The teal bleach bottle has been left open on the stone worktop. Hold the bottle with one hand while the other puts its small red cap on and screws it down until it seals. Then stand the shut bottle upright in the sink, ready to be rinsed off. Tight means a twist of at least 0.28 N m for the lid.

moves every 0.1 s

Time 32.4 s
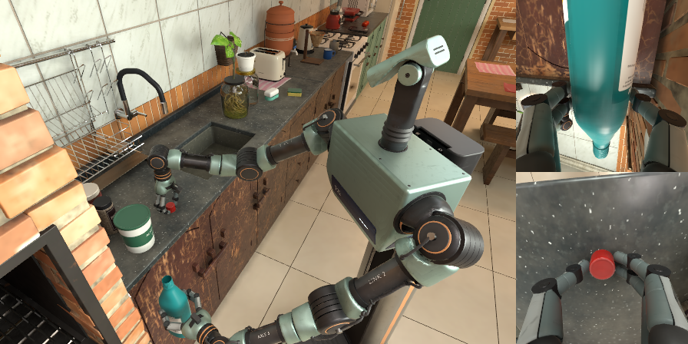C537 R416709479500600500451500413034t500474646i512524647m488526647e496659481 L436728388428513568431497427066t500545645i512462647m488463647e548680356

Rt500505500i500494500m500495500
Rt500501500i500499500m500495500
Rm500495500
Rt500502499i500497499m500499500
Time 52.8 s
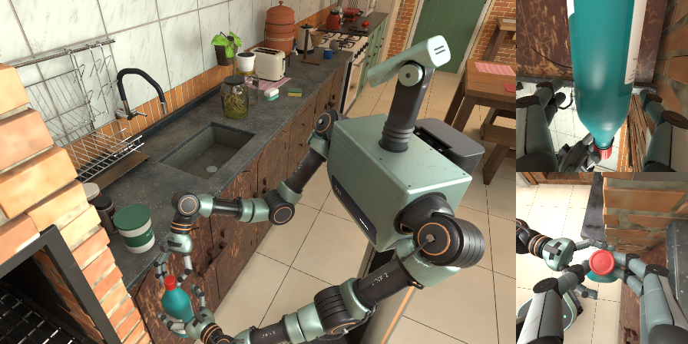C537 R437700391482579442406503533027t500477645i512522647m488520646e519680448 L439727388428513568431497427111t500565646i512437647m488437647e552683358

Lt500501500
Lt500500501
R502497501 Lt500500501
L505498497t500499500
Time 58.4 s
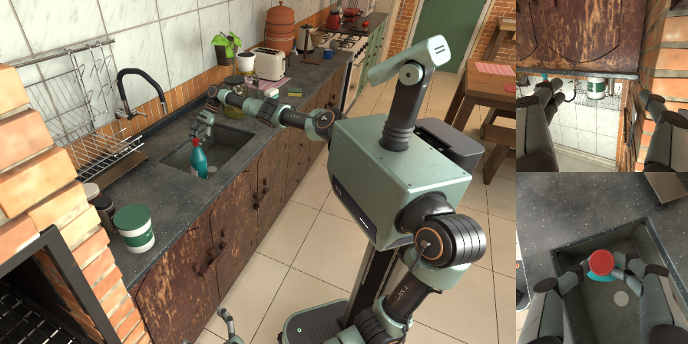C537 R433686564458582460431500572027t500477645i512522647m488520646e516635533 L462723367428513568431497427111t500565646i512436647m488437647e578694349

L501500499
L501501499
hold
hold
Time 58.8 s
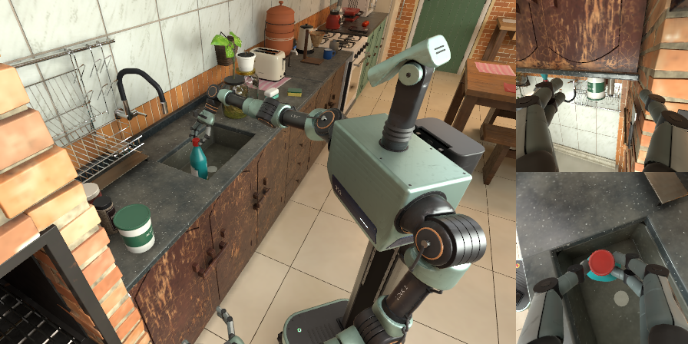C537 R433686564459582460431500572027t500477645i512522647m488520646e516635533 L462724366428513568431497427111t500565646i512436647m488437647e578694349

hold
R502500498t500511497i500490497m500492498
Rt500500501i500499500m500499500
Rt500499500i500501500m500502500
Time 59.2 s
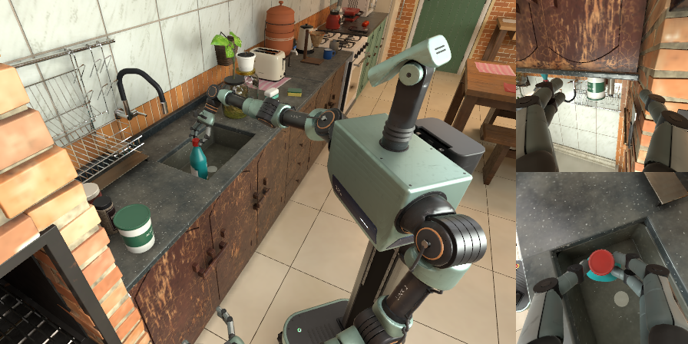C537 R433686564458582460431500572029t500475646i512522647m488521646e516635533 L462724366428513568431497427111t500565646i512436647m488437647e578694349

Rt500498500i500503500m500503500
Rt500497499i500504500m500504500
Rt500492499i500509499m500508500
Rt500484500i500518499m500516500
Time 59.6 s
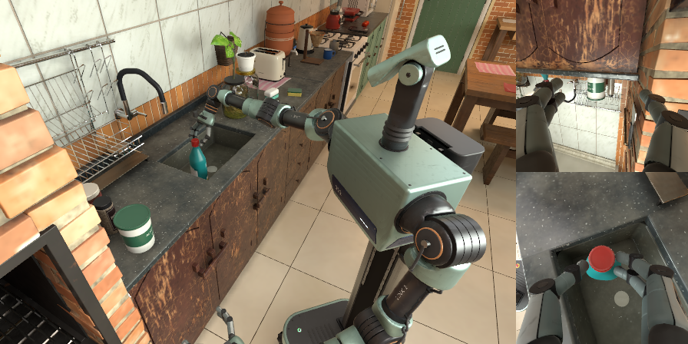C537 R433687564459582460431500572041t500470645i512529647m488527646e516635533 L462724366428513568431497427111t500565646i512436647m488437647e578694349

Rt500479500i500522499m500523500
Ri500517500
R502498499i500509500m500512500
hold
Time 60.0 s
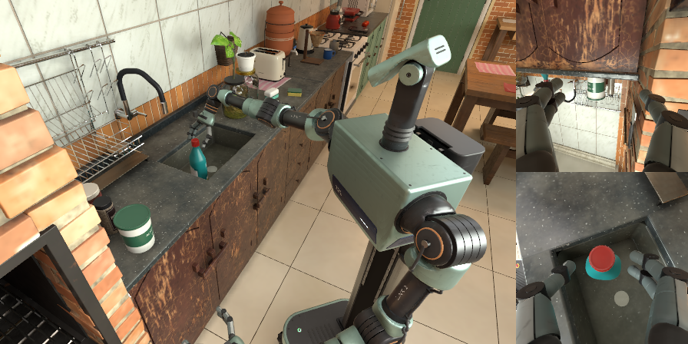C537 R433687564459582460431500572078t500452645i512548646m488547646e516635533 L462724366428513568431497427111t500565646i512436647m488437647e578694349

hold
hold
hold
R504494500
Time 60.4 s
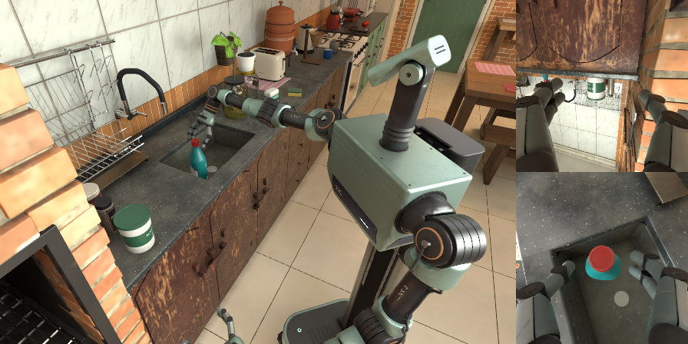C537 R433687564459582460431500572079t500451645i512548646m488548646e516635533 L462724366428513568431497427111t500565646i512436647m488437647e578694349

R506488503
R510479507
R513471509
R515467511
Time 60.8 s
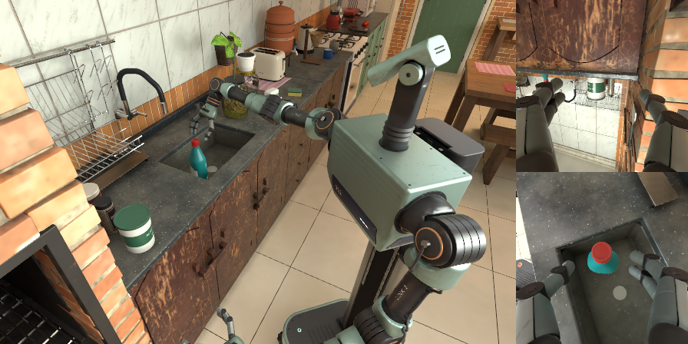C537 R436680567459582460431500572079t500451645i512548646m488548646e519633536 L462724366428513568431497427111t500565646i512436647m488437647e578694349

R514469510
R512473508
R510479506
R507486504
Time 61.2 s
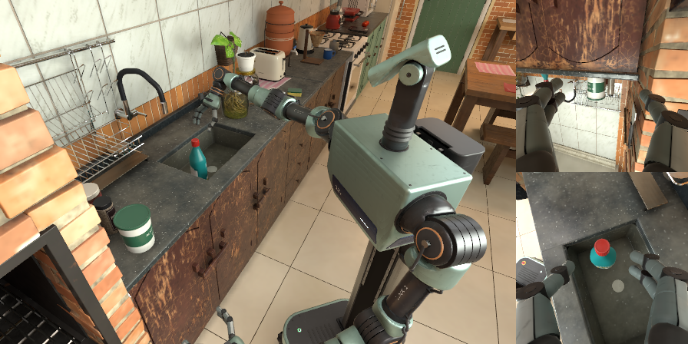C537 R440668571458582460431500572079t500451645i512548646m488548646e521628538 L462724366428513568431497427111t500565646i512436647m488437647e578694349

R505493501
hold
hold
R502498499
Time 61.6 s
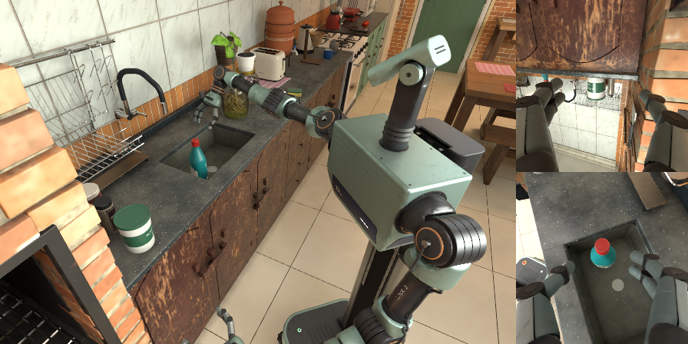C537 R441668571459582460431500572079t500451645i512548646m488548646e521627539 L462724366428513568431497427111t500565646i512436647m488437647e578694349

hold
hold
hold
L501499500
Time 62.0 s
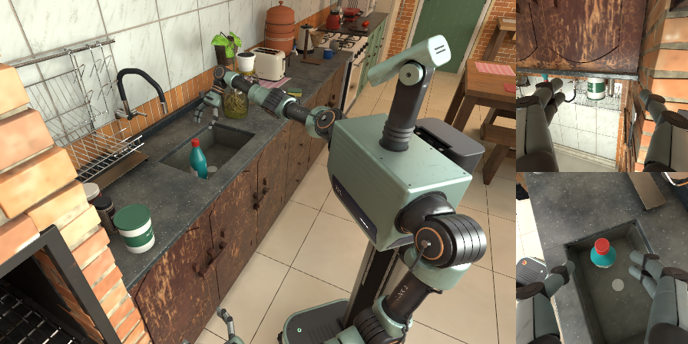C537 R441668571459582460431500572079t500451645i512548646m488548646e521627539 L462724366428513568431497427111t500565646i512436647m488437647e578694349

hold
R502499497
hold
hold
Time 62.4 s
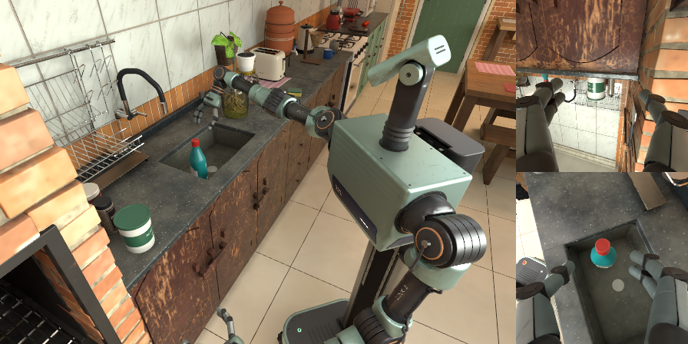C537 R441668571459582460431500572079t500451645i512548646m488548646e522628539 L462724367428513568431497427111t500565646i512436647m488437647e578694349

R502498498
R502498498
hold
hold
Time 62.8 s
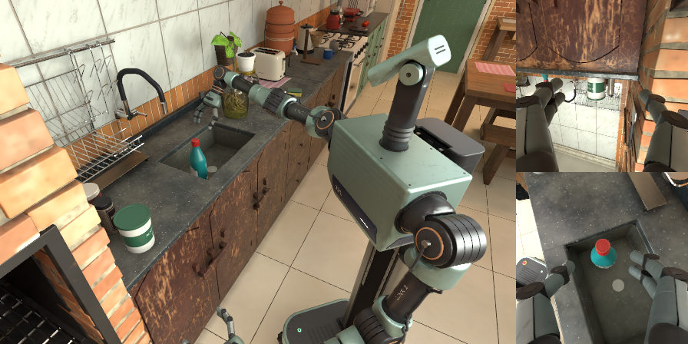C537 R441668571459582460431500572079t500451645i512548646m488548646e522628539 L462724367428513568431497427111t500565646i512436647m488437647e578694349

hold
hold
hold
hold
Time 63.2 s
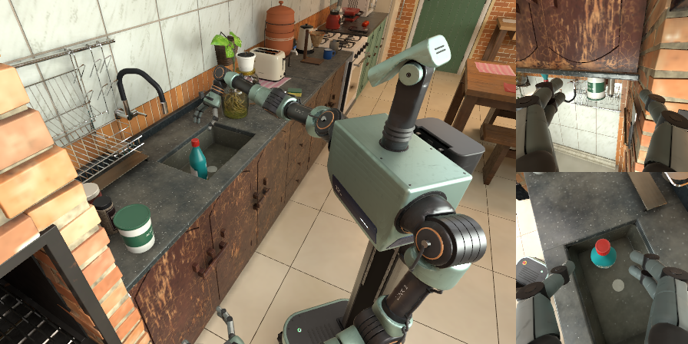C537 R441668571459582460431500572079t500451645i512548646m488548646e522628539 L462724367428513568431497427111t500565646i512436647m488437647e578694349

hold
hold
hold
hold
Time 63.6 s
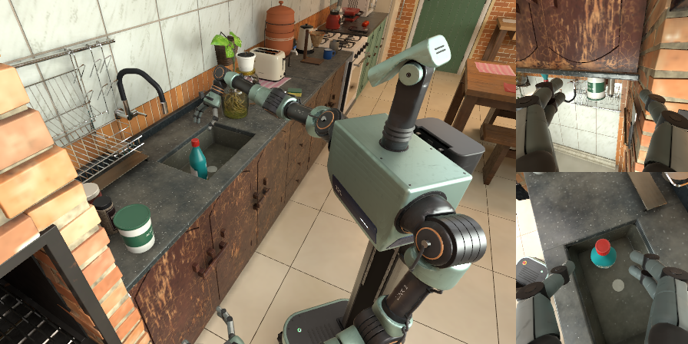C537 R441668571459582460431500572079t500451645i512548646m488548646e522628539 L462724367428513568431497427111t500565646i512436647m488437647e578694349

hold
hold
hold
hold
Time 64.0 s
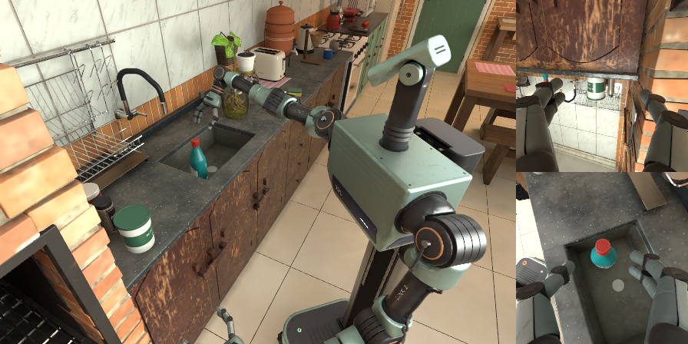C537 R441668571459582460431500572079t500451645i512548646m488548646e522628539 L462724367428513568431497427111t500565646i512436647m488437647e578694349

done
